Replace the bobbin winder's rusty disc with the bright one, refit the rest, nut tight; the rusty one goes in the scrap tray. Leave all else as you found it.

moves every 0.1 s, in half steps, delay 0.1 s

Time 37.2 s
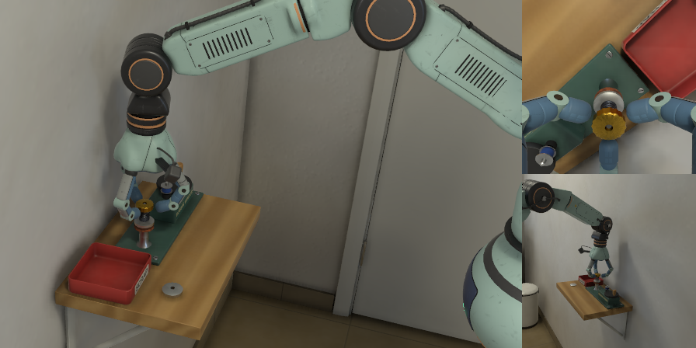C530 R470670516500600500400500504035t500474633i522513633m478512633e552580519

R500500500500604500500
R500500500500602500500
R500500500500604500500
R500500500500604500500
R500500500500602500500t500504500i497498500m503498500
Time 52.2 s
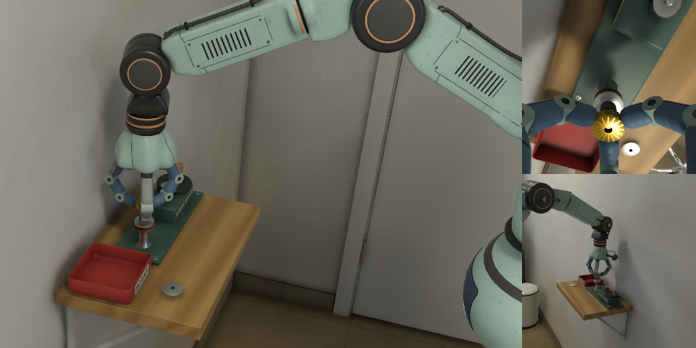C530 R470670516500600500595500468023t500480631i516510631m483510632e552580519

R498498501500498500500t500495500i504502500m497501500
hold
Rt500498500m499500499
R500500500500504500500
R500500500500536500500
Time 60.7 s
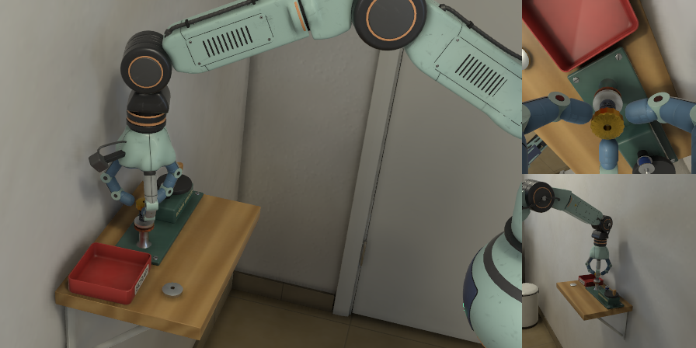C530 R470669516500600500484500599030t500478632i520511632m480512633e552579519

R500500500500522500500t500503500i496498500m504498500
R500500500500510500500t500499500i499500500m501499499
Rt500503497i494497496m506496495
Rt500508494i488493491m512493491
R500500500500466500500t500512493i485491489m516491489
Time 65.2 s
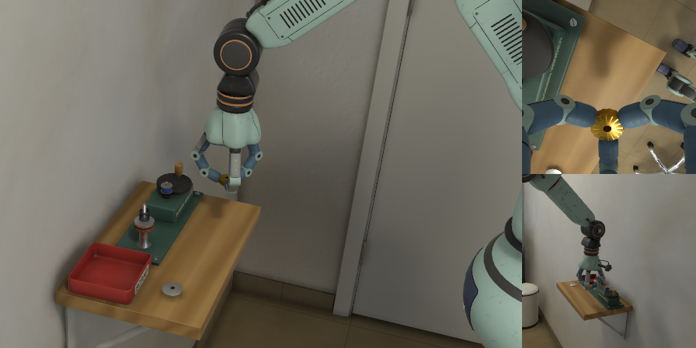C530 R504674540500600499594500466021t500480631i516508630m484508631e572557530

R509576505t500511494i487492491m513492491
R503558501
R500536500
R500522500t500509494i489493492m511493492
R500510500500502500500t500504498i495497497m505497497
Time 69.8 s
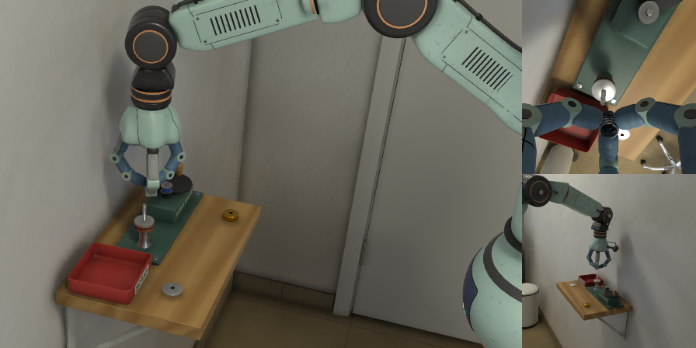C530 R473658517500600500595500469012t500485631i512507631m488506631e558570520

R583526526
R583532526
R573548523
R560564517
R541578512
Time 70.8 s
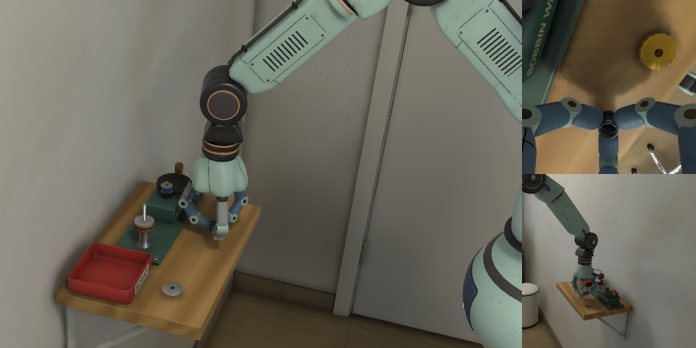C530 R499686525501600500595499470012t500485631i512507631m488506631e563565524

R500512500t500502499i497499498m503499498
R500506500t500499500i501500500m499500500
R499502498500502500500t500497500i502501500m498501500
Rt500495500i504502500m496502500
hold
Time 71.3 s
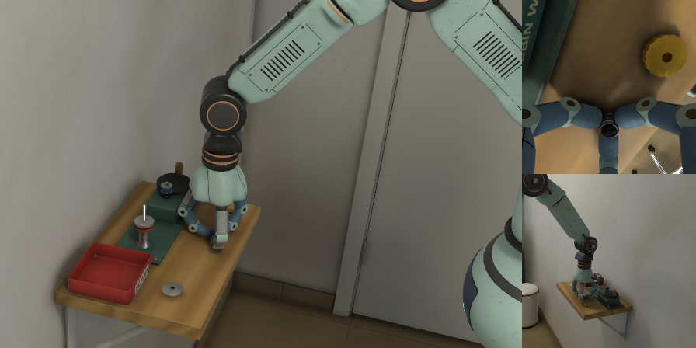C530 R499688525500600500595500469016t500483632i514507632m486507632e562566524

Rt500498500i503502500m497502500
R500498500m498502501
R500480500t500499501i502501501
R500458500t500496501i503502501m496502501
R498434501t500492501i507504501m493504500
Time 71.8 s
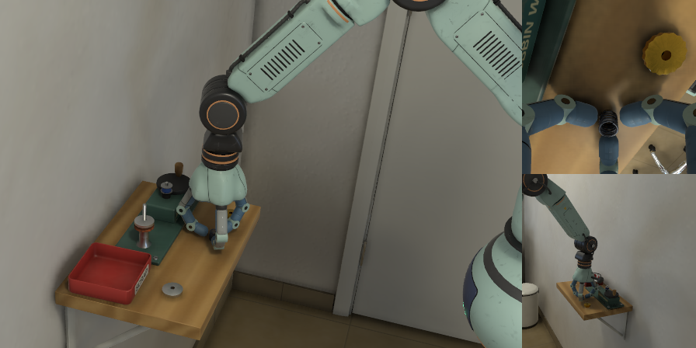C530 R498685525500600500595500469024t500480632i517510632m483510632e564564524

R493418498
R478416494500498500500
R459422488
R439442481i501501500
R424460476
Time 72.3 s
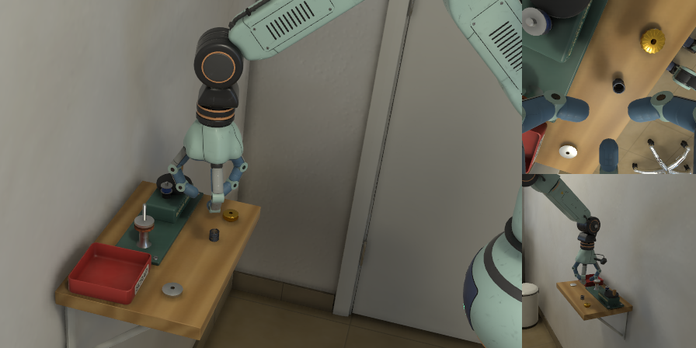C530 R492664523500600500595500469039t500472633i524513633m476514632e567561522

R415476475
R413488474
R429516478
R449544486
R474556493
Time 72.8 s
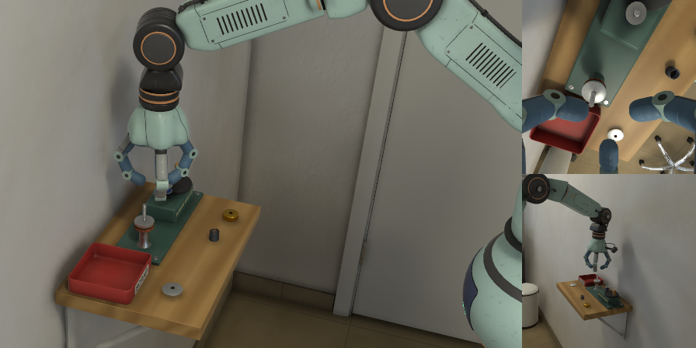C530 R472663516501600500595499469040t500472633i524514633m476514632e553577519

R490554497
R500546500
R503536501t500504500i497498500m503499500
R500522500t500506500i491495500m509495500
R500512500i495497500
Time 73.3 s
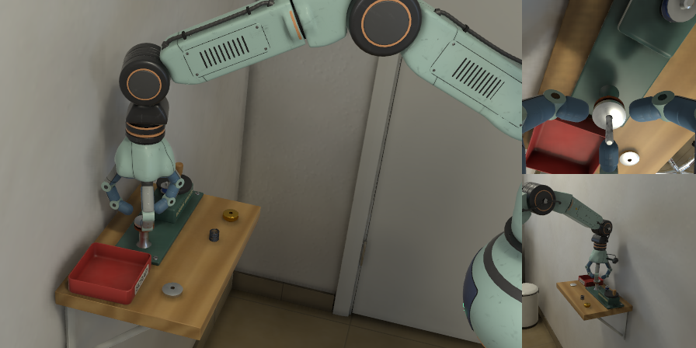C530 R470675516500600500595500469037t500474633i523513633m477513632e551582519

Rt500504500i495497500m504497500
Rt500503500i499500500m499500500
Rt500503500m499501500
Rt500499499i498499499m503499499
Rt500501498i495496497m507496497
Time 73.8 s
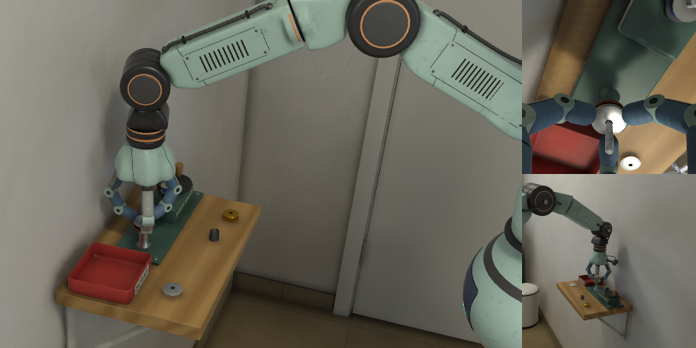C530 R470676516500600500595500469026t500479633i518511633m481511633e551582519

R500502500
Ri495497497m506497497
R498484501t500503498i494498497
R498460501i493497496m506496496
R498436501t500504498i493497496m507495496
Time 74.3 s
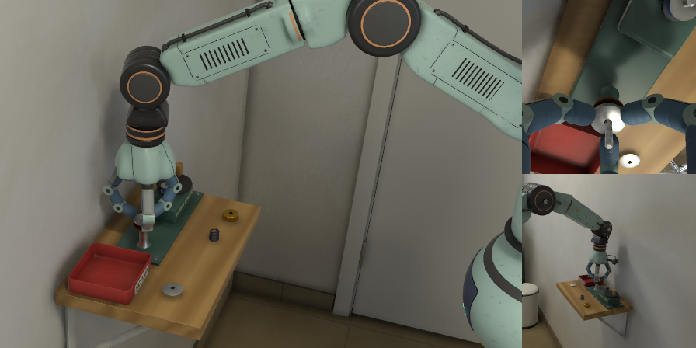C530 R470672516500600500595500469026t500479632i518510633m482511633e551581519

R500424500i492496496m508494495
R512434497i491496495
R530452495t500505497m509494494
R558484488t500506496i490496494
R581514481t500507496i490495494m510494493
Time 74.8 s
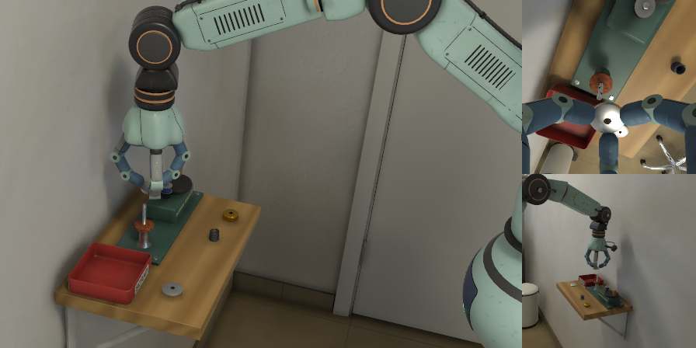C530 R476659514500600500595500469025t500478632i517510632m483510633e559570519

R586544479i489495493
R578562480
R557578486
R534590493
R516584498
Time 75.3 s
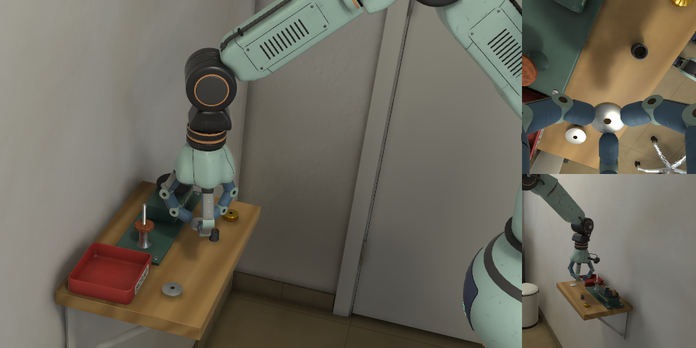C530 R494677510500600500595500470025t500478632i517510632m483510633e564564517

R506564500
R502542499t500508496i490494494m510493493
R500524500t500507496i491494494m509494494
R500512500t500503498i496497497m504497497
R500506500t500499500i500501500m499500500
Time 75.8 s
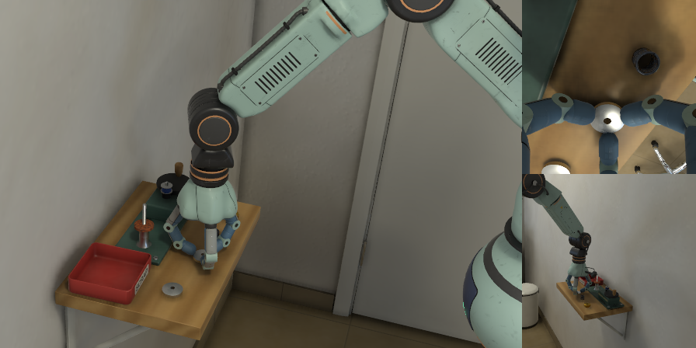C530 R495687510500600500595500470025t500478632i517510632m483509633e560568517

Rt500497500i502502500m498501500
R500502500500502500500t500495500i504503500m496503500
Ri506503500m494504500
hold
hold
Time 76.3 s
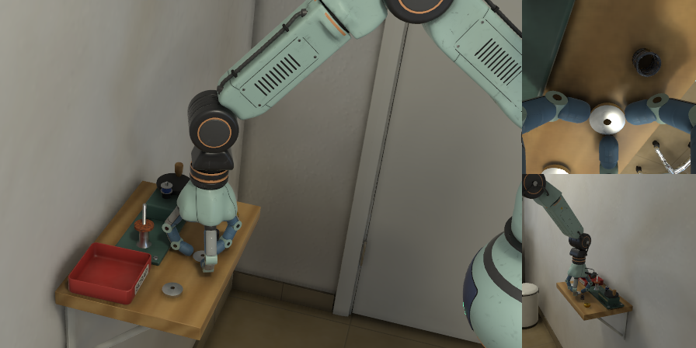C530 R495688510500600500595500469035t500473632i521513632m479512632e560568517

R500486500
R500462500
R496436501500506500500i501501500m499501500
R493414503500518500500
R480412504500530500500
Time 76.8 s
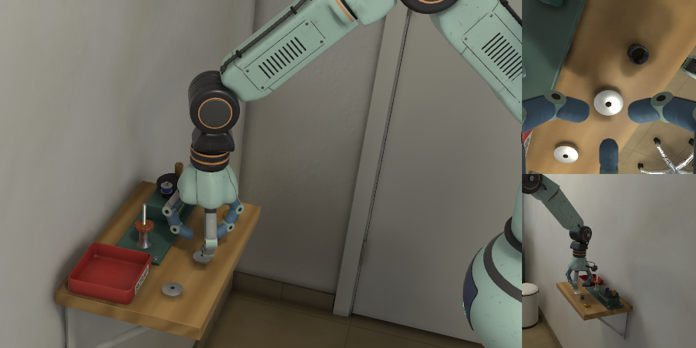C530 R494675511500600500593500463039t500473632i523514632m476514633e565563518

R464424508500536500500i501500500
R451446511499536498500
R443462514499536498500
R435474515500538500500
R431486516500536500500
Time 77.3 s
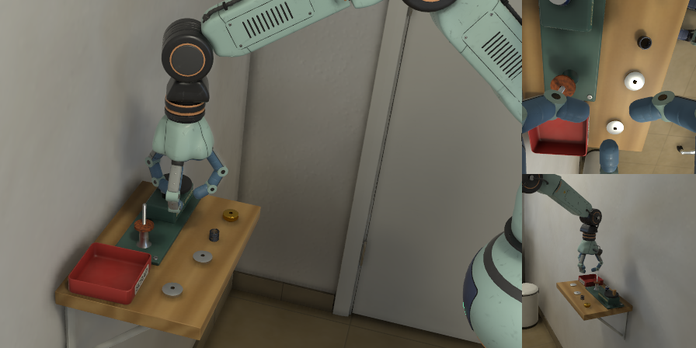C530 R481660513500600500575500434040t500473632i524514633m476514633e561567518

R437510514500532500500
R449538512500526500500
R469558508501516502500
R488562503501508502500
R498556501
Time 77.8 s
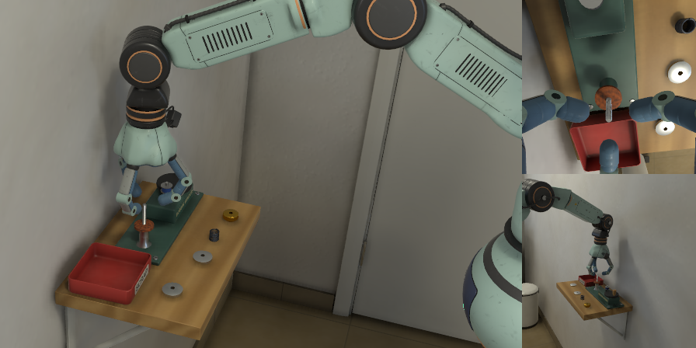C530 R470670516501600500560500420040t500473632i524514633m476514633e552580519

R500548500t500501500i499499500m501499500
R500532500t500507500i493496500m507496500
R500518500t500502499i497498498m503498498
Rt500504500i496498500m504498500
Rt500502500i496498500m504498500
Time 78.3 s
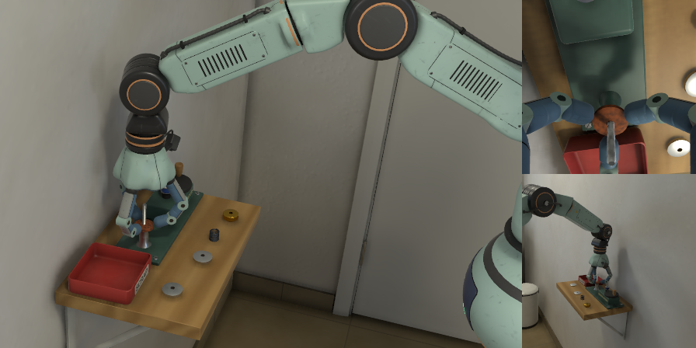C530 R469678516500600500560500420031t500476632i520512632m480512632e550583519

Ri497498501m503498501
Rt500503500i496498500m504498500
Rt500504500i501500500m499500500
R500502500t500501500i499500499m501500499
Rt500501498i495497497m505497497
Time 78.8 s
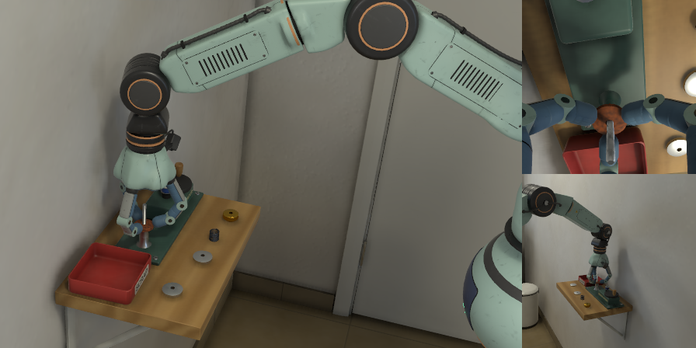C530 R470678516500600500560500420026t500480633i519511633m482511633e550583519

R500484500t500501498i494497497m506497497
R500456500
R500430500t500503499m506497497
R500416500i493497497m507496497
R494424491499504503500t500504498i493496496m507496496
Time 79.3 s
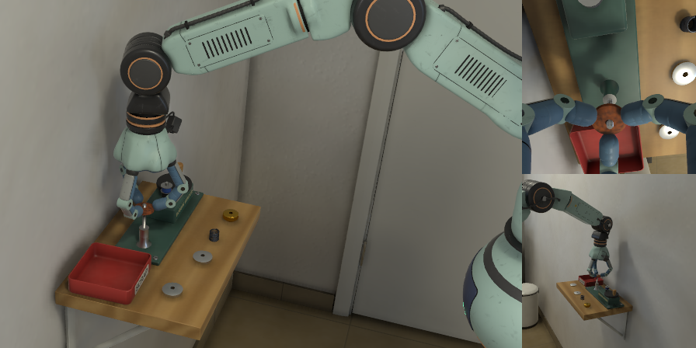C530 R470665516500600500560500420025t500480632i518510632m482510633e553578519

R488444479496512506500i492496495m508495495
R480470465493520509500t500505497i491496495m509495494
R473490453488526513500t500506497i491495495m510495494
R470506445486530514500t500506496i490495494
R470510445486532514500t500507496i489494493m511494493
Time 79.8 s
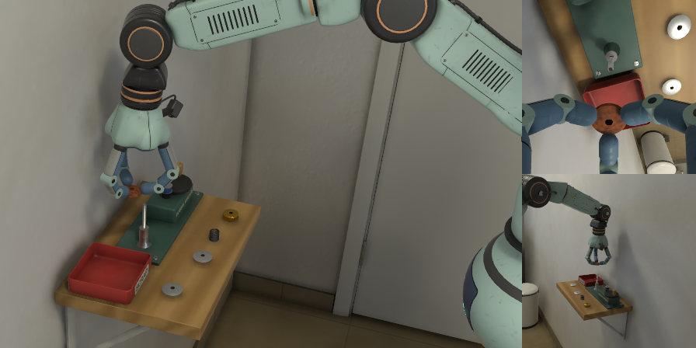C530 R465657507491599494546499411025t500479632i518510633m482510633e555576517

R471514447484532515500
R474520450482530515500
R477534457482530514500
R480548465482530514500
R487556477483526511500
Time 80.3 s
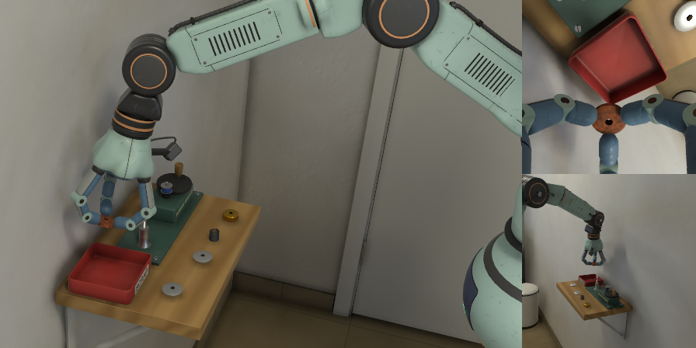C530 R456665493474595483517487402025t500479632i518510633m482510633e554577513

R496556489488520507500
R499542498493512505500
R500518500497504503500
hold
hold
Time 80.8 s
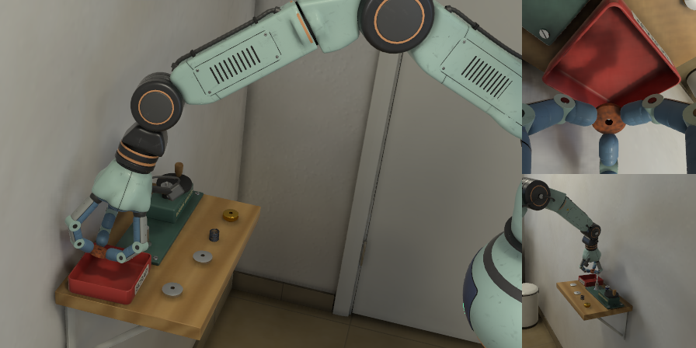C530 R456673491468593480508481402025t500479632i518510633m482510633e553578513

R499502498
R490522491
R482542486
R485542489
R494532496
R500522500
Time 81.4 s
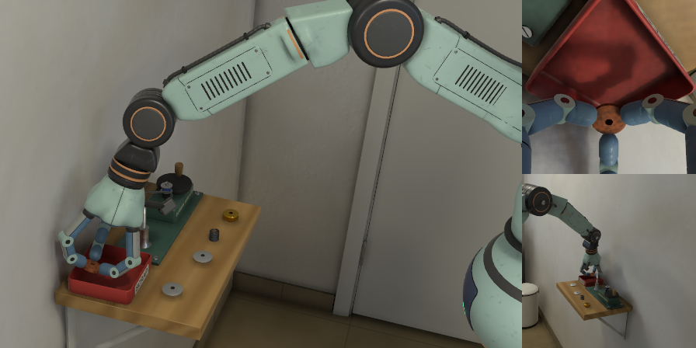C530 R453681489469593480508481402025t500479632i518510633m482510633e549585512

R503520501t500506497i491496495m509495495
R502514499t500502499i497498498m503498498
R500508500t500499500i501500500m499501500
Rt500496500i503502500m497502500
hold
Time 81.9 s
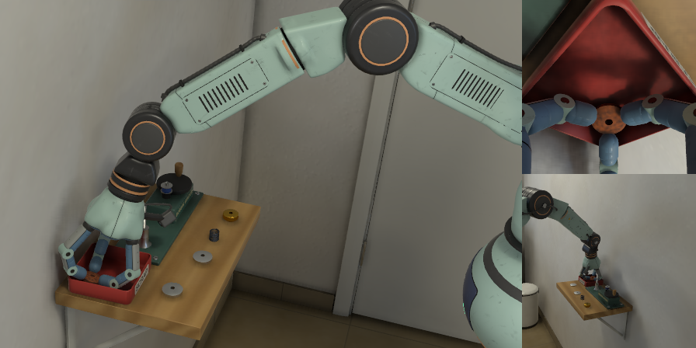C530 R453685489469593480508481402026t500479632i518510633m482510633e549586512

Ri503502500m497502500
hold
R500494500
R503462501
R505428502499500498500t500496500i503502500m497502500
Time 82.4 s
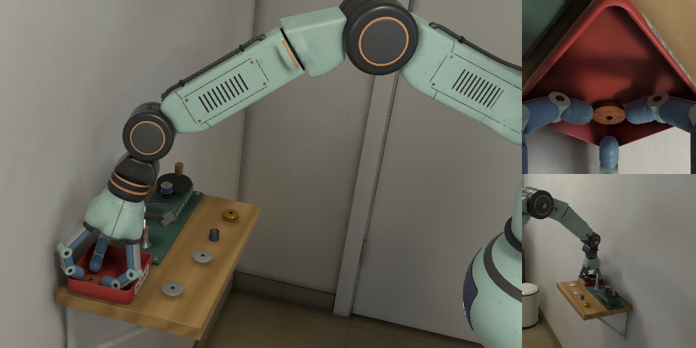C530 R453684489469593480508481402033t500476632i521512633m479512633e550584512

R510406503504498494500
R518404502509494490500
R547424499513490484500
R576456496515486479500
R593494496517486478500
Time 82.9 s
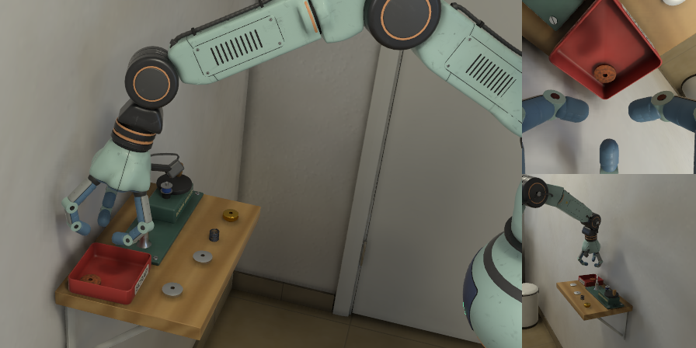C530 R461662490477596485512488401040t500472632i524514633m476514633e557572511

R597528494517486478500
R581558494515486479500
R562576495514486480500
R537578496511490483500
R516564498506494489500
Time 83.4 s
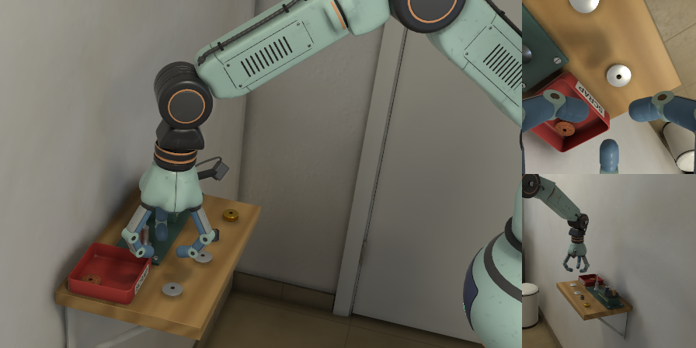C530 R482674489496600498523498403040t500472632i524514633m476514633e558571508

R504536500504496494500
hold
R500502500
hold
hold
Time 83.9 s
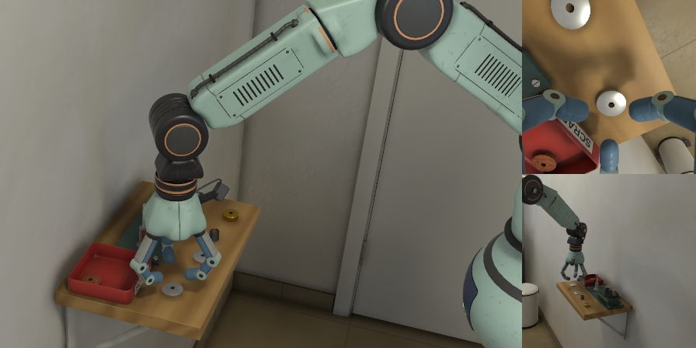C530 R484680489500600500525500403040t500472632i524514633m476514633e556574507

hold
R502518499
R503534497
R501534497
R500524500t500507501i495497500m505497500
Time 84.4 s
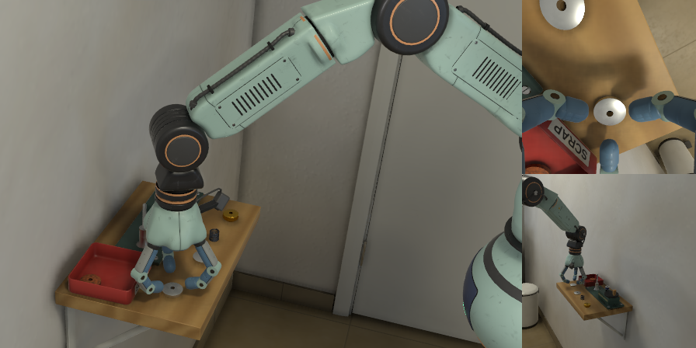C530 R484686488500600500525500403040t500472632i524514633m476514633e555577506

R500516500i491495500m509495500
R500508500i495498500m505497500
Rt500503500i495497500m505497500
Rt500498499i499500499m501499499
Rt500501498i495497497m505497497
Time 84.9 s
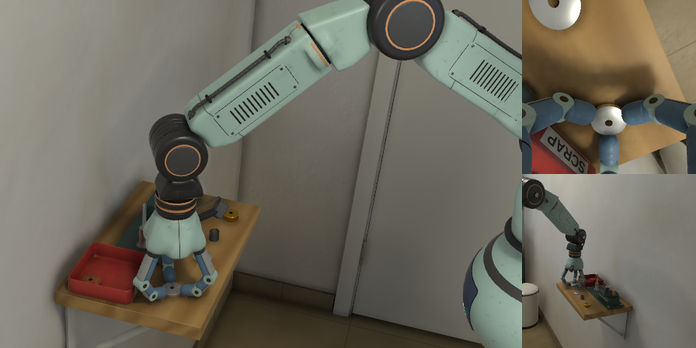C530 R484688488500600500525500403027t500478633i518510633m482510633e554578506

R500502500
Rt500503498i495497497m506497497
Ri494497497
R500498500t500504498i494496497m507497497
R500486500i493496496m508496496
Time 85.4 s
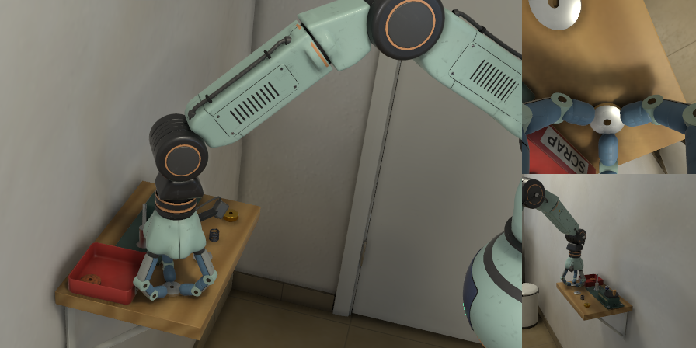C530 R484688488500600500525500403025t500477632i517510632m483509632e554578506

R500470500t500505498i492495496
R500446500t500506497i492495495m508496495
R499424503i491494494m509495494
R491408516t500507496m510495494
R481406533t500508495i490494493m511494493
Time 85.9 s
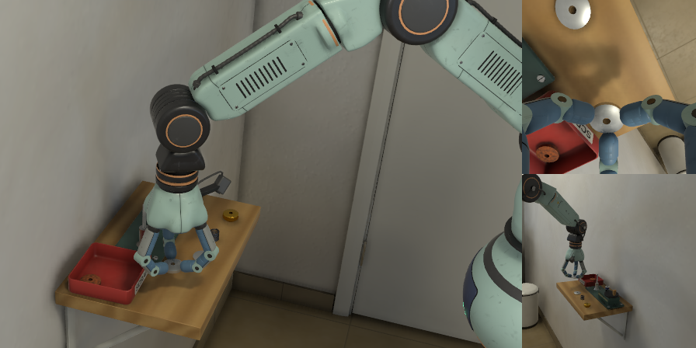C530 R483671490500600500525500403025t500477633i517510632m483509633e559571508

R468424560
R459448581
R452468592
R454486591
R466512567
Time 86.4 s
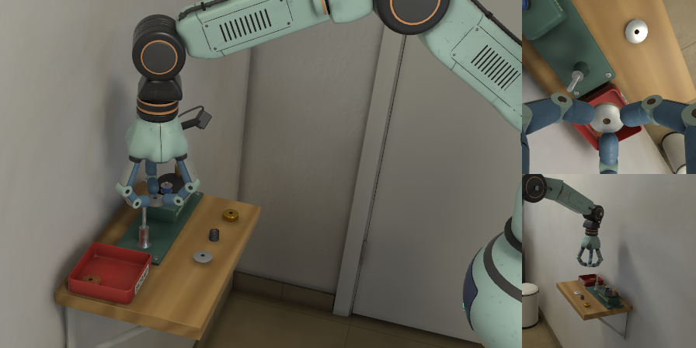C530 R472658510500600500525500403025t500477632i517510632m483509633e556574517

R479532540
R491528516
hold
Ri489493493
hold
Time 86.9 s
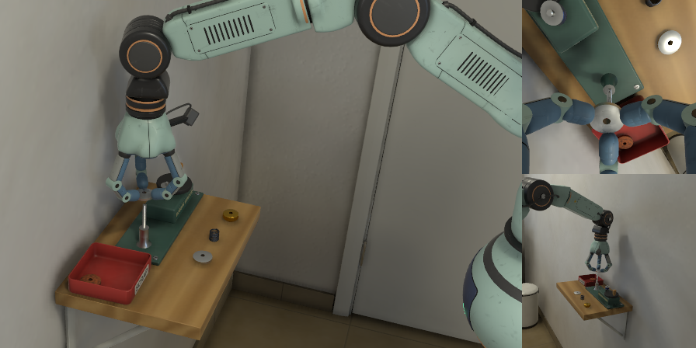C530 R470663516500600500525500403025t500477632i517510632m483509633e553578519

hold
R499508498
R501516497
R501520497
R502520499
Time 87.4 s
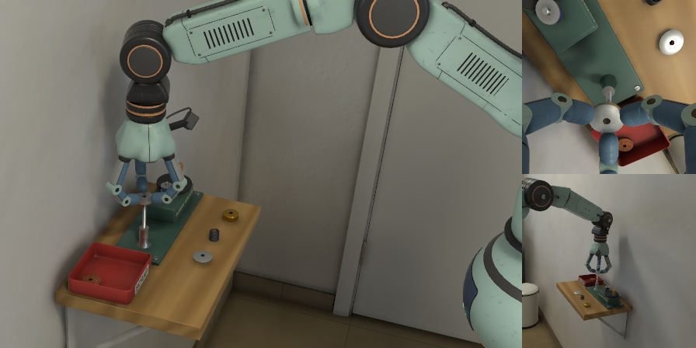C530 R470665515500600500525500403025t500477632i517510633m483509633e553578519

R500528500
R500538500
R500542500
R500540500
R500528500
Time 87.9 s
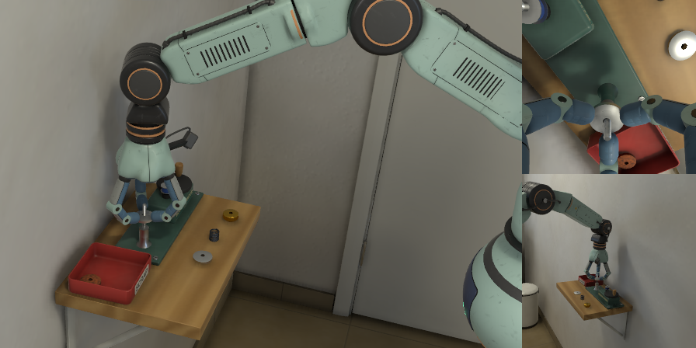C530 R470675515500600500525500403025t500477632i517510633m483509633e551582519

R500516500t500506497i492494494m508495495
R500508500500502500500t500502499i497498498m503498498
R500504500t500499500i501501500m499501500
R500502500t500497500i503502500m497502500
Rt500494500i505503500m495503500
